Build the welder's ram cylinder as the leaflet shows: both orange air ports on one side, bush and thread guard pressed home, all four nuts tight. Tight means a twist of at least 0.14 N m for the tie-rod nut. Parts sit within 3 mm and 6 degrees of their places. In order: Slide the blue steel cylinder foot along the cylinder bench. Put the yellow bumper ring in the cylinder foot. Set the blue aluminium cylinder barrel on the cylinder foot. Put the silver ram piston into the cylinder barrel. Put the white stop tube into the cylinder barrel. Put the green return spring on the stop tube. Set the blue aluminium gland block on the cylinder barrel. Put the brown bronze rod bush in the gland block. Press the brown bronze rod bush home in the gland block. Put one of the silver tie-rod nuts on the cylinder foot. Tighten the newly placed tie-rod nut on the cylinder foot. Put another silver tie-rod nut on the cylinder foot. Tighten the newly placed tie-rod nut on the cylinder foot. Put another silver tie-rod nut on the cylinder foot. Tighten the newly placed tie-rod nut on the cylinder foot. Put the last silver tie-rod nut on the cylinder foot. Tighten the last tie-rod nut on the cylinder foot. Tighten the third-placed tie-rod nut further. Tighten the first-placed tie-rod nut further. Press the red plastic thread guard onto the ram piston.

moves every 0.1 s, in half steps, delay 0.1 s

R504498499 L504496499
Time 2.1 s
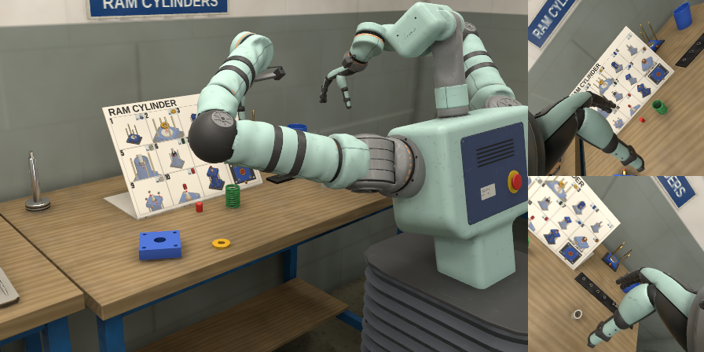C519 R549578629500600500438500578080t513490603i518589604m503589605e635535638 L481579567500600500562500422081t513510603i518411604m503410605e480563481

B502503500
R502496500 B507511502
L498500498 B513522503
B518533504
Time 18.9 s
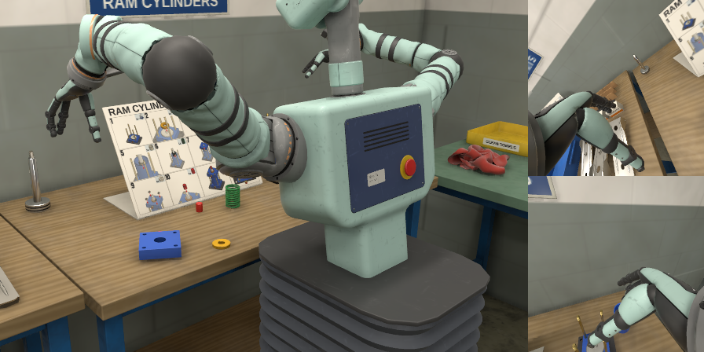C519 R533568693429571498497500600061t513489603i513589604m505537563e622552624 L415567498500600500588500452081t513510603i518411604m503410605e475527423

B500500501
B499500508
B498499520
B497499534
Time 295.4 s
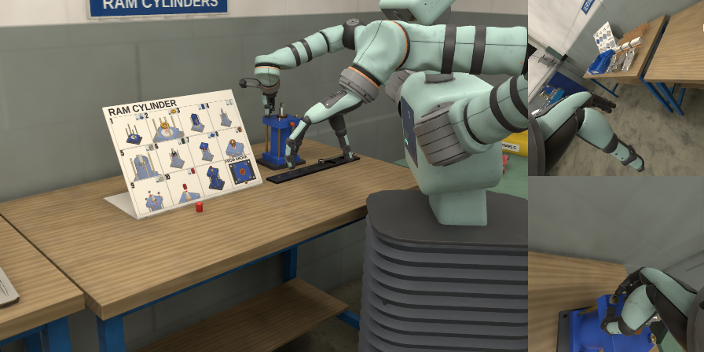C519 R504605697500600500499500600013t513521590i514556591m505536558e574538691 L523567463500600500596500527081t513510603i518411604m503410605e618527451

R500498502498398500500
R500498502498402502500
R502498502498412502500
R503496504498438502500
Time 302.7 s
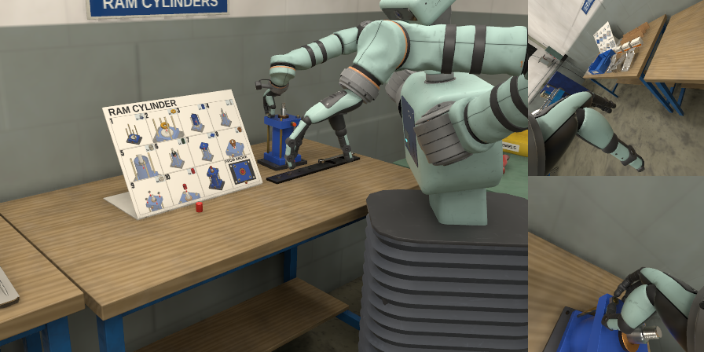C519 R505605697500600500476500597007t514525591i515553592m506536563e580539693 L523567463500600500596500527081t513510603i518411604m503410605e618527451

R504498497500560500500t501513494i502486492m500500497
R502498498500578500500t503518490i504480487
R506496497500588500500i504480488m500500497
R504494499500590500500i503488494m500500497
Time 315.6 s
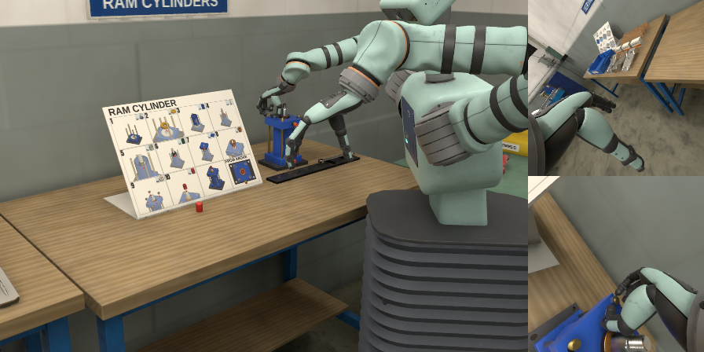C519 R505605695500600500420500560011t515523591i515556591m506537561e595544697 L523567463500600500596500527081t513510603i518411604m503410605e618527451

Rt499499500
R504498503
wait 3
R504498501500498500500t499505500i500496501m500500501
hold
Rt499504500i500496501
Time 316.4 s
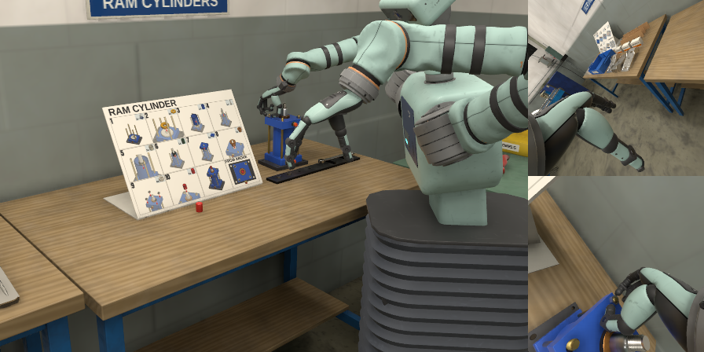C519 R505605696500600500420500560009t515524591i515554592m506537562e596544697 L523567463500600500596500527081t513510603i518411604m503410605e618527451

R504498501500506500500t499503500i500499500
R504498499500536500500i500500499
R502498500500568500500
R502498498500588500500t500500499i501495498e427470481
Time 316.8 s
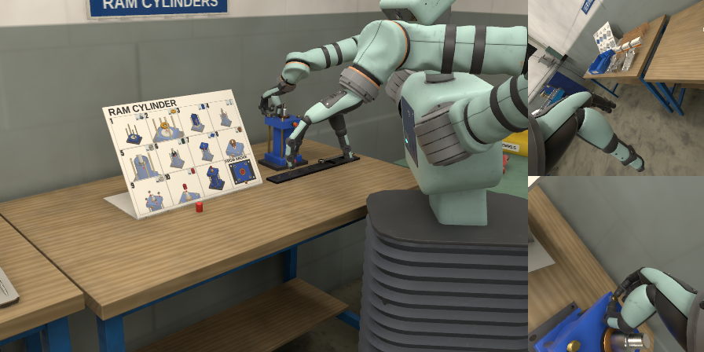C519 R506605696500600499433501574005t515527591i515553592m506537562e591543696 L523567463500600500596500527081t513510603i518411604m503410605e618527451

R502498498500600500500t501508495i502488494m500500498
R500498498502604500500t502511494i503486493m500500497
R500498498502604498500t502512494i502489495
R498496498502604498500t503510496i501493497m500500497
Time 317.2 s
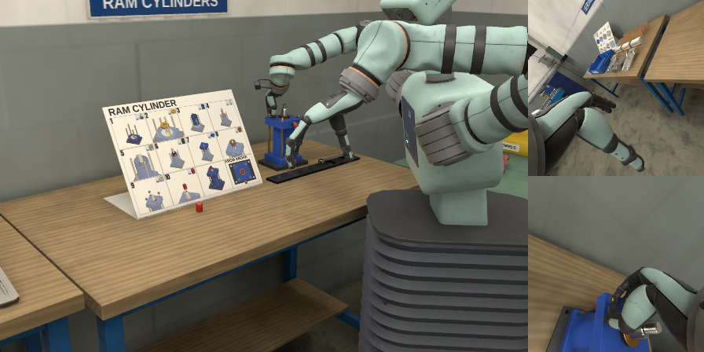C519 R506605696499600499502501600001t512528589i517546589m506537560e573537690 L523567463500600500596500527081t513510603i518411604m503410605e618527451

R496494499502606500500t505508497i499494498
R496496499502606500500t505507497m500500497
R496496501500602500500t505506498i500496498
R496496503500596500500t505504499i500497499m500500497
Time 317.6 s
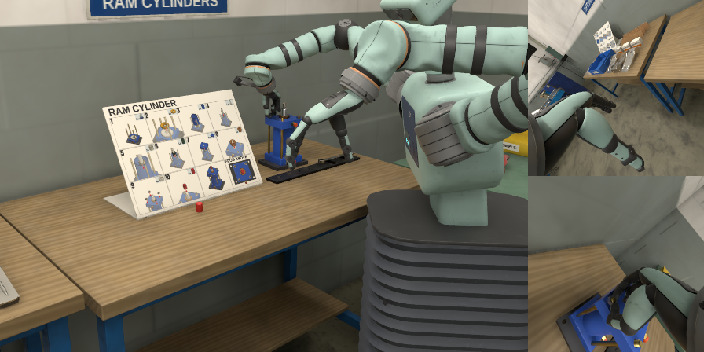C519 R506605695499600500573500569000t510529590i517546590m506537557e558539683 L523567463500600500596500527081t513510603i518411604m503410605e618527451

R496498503500582500500t504503499i499498499
R499498504500548500500t504502499i499498499m500501498
R499498506500516500500t504501499i500498499m500500501
Rt503501500m500500502
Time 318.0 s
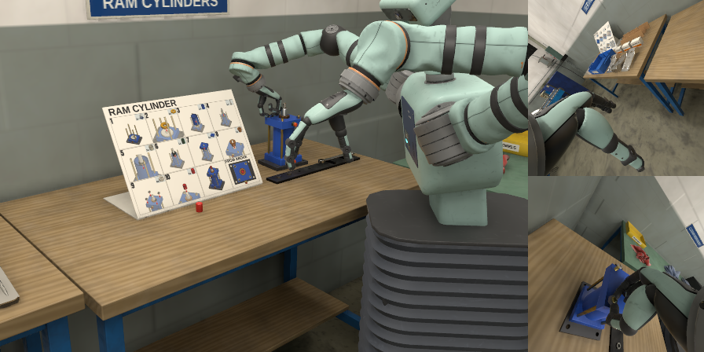C519 R506605694500600501596500527002t511528590i515548591m506537554e553541680 L523567463500600500596500527081t513510603i518411604m503410605e618527451

Ri500498500m500499503
Rt502501500i500499500m500500502
Rt501501500m500500499
R501500506498494500500t500500499i500500499
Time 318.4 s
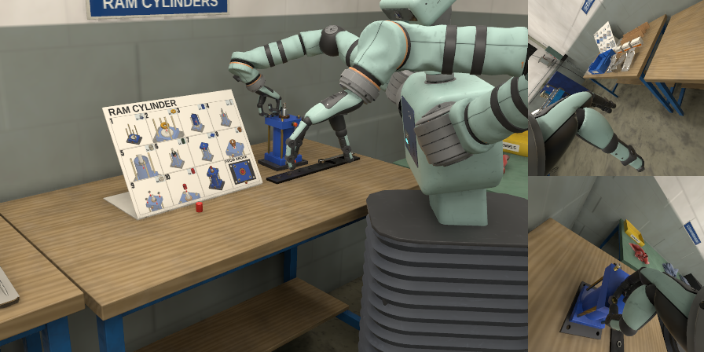C519 R505605694500600501596500527003t511527591i515548592m506537557e553541680 L523567463500600500596500527081t513510603i518411604m503410605e618527451

R503500506498464500500t500499499i500501499
R503500506500432500500t501498500i500502500
R503498504500412500500t501497500i500503500
R503498504500402500500t501494501i499507500m500500501
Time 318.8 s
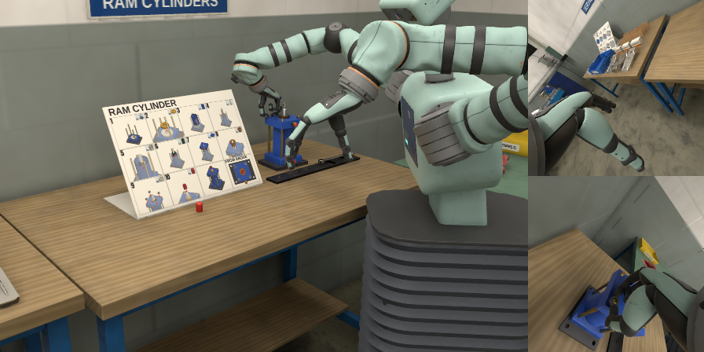C519 R506605695500600500575500566006t511525590i515550591m506537555e558538683 L523567463500600500596500527081t513510603i518411604m503410605e618527451

R502498502500398500500t502495501i499508501m500500504
R502498502498396500500t503496500m500500505
R502498502498398500500t503498500i499505501m500500505
R502498502500398500500
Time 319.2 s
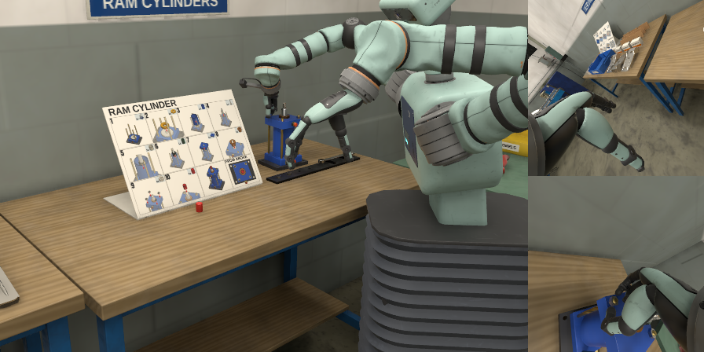C519 R506605696500600500506500600014t514520590i514558592m506537560e573537690 L523567463500600500596500527081t513510603i518411604m503410605e618527451

R502498502500398500500t501501500i500499500m500500502
R502498502498400500500t500506499i501493498m499500500
R502498502498406502500t500511496i502488495m500500498
R502498502498420502500t501514495i503487494m500500497
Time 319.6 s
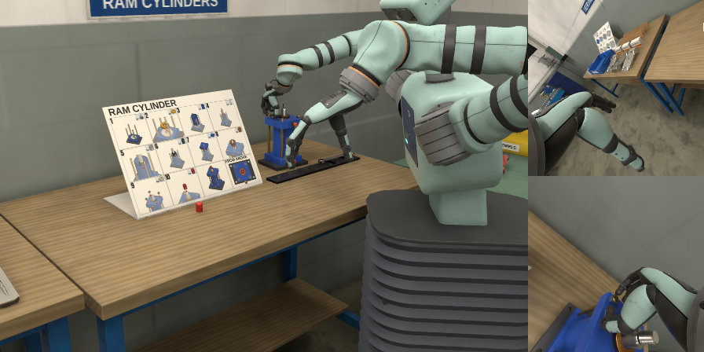C519 R505605696501600500435500576007t515525589i515553590m505537561e591543696 L523567463500600500596500527081t513510603i518411604m503410605e618527451

R500496502498454502500t500498501i500503501m500500502
R500496502498486502500t500494503i499506503m500500502
Rt499493502i498507503m500500503
Ri499504502
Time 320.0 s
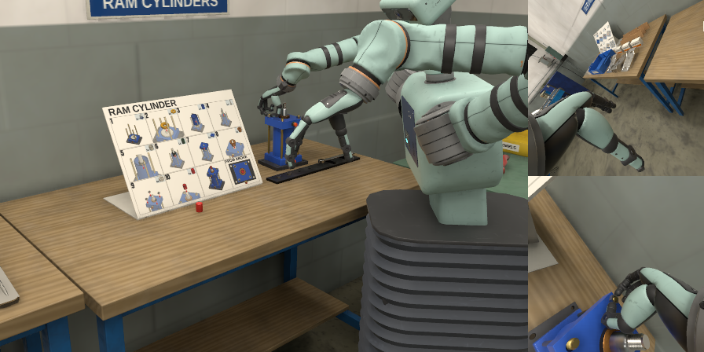C519 R505605696500600500421500561009t515524590i515556592m505536562e595544697 L523567463500600500596500527081t513510603i518411604m503410605e618527451

R504498499500502500500t499499501i500497500
R504498499500512500500t499503501i500494500
R502498500500524500500t499503500
R500498500500530500500t500503500i501496500
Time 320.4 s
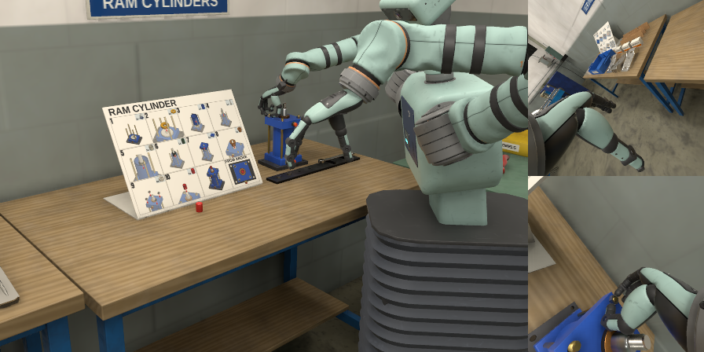C519 R505605696500600500427500568007t515525591i515553592m505536562e594543697 L524567463500600500596500527081t513510603i518411604m503410605e618527451

R500498500500528500500i500499499
R502498500500518500500t500502500
R502498498500512500500t500504497i501492496m500500499
R502498500500534500500t501511494i503485492m500500497
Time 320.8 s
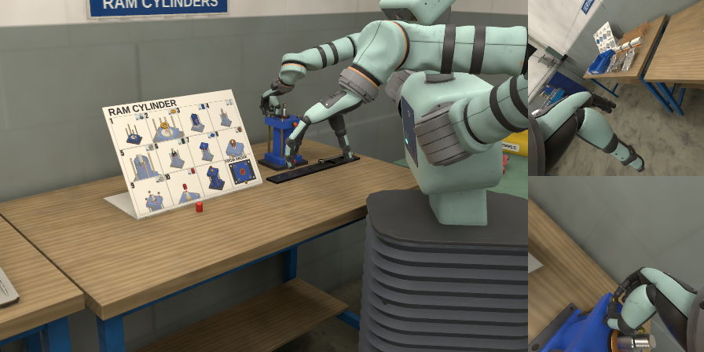C519 R505605696500600500439500579005t514527590i515552592m505536562e590543696 L523567463500600500596500527081t513510603i518411604m503410605e618527451

R502498500500560500500t502516491i504480488e448478485
R504498497500580500500i504482489m500500497
R503496496500590500500t504516492m500500497
R505498495500592498500t505515493i502483490
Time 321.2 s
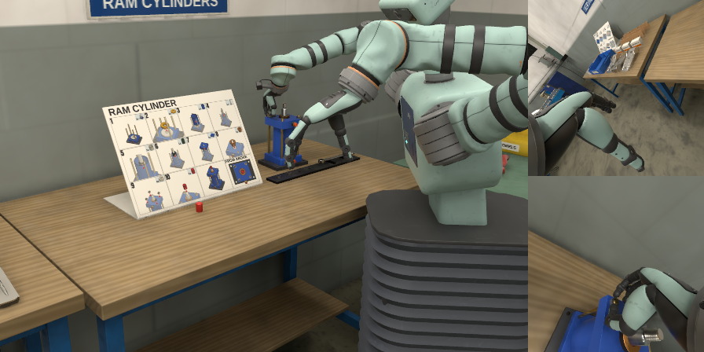C519 R504605696499600500489500599005t512527590i516552592m505537559e577538692 L523567463500600500596500527081t513510603i518411604m503410605e618527451

R510498497500594498500t505514493i503484490m500500497
R511498494500594500500t501511495i502486492
R509494495502594500500t497496503i499506503m500500505
R509494493500592500500t496495503i498509505m500500504
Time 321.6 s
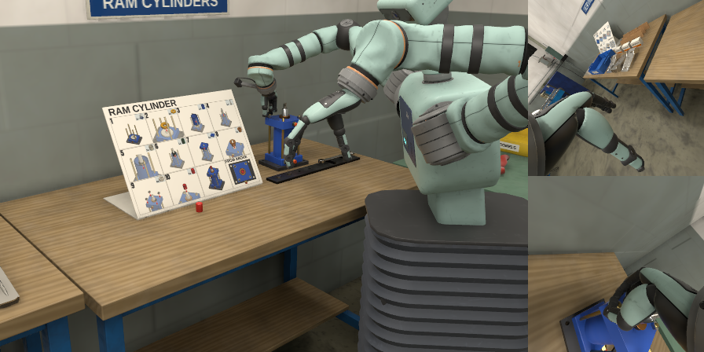C519 R505605696500600500557500582000t518534588i517543588m505536557e562537685 L523567463500600499596500527081t513510603i518411604m503410605e619527452

R505496491500590500500t496494504i498509505m500500505
R503498494500584500500t495495502i499504501m500500503
R501498496500572500500t495497501
R502500498500544500500
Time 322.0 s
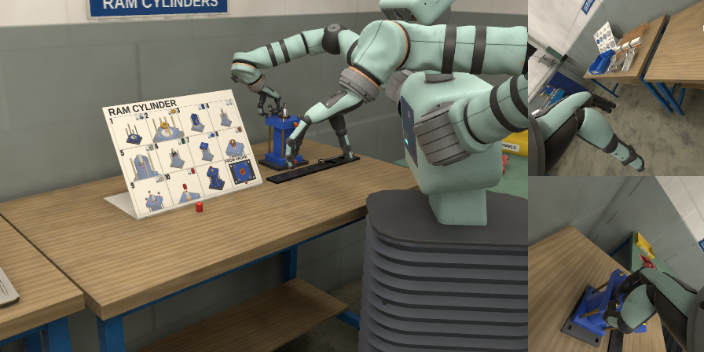C519 R505605695500600500595500532003t515528591i515551592m506536562e553541681 L523567463500600500596500527081t513510603i518411604m503410605e619527451

Rt497499500
Ri500499501
Rt498500501
Rt499496501i499504501
Rt499493501i499508500
